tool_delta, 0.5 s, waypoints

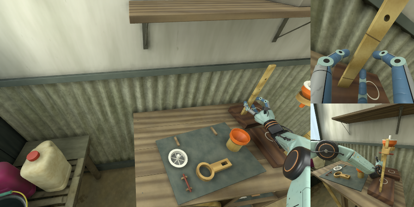R 592 587 634, -10 -2 99, 99 1 10, 57, tips 0 -41 151, 30 18 148, -28 18 148. Base. Head 16 43. Camera 738, 0 68 73, 100 0 0

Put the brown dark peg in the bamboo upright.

R500500500500500500522t500488496i508503499m490504498 B500500500 E500501
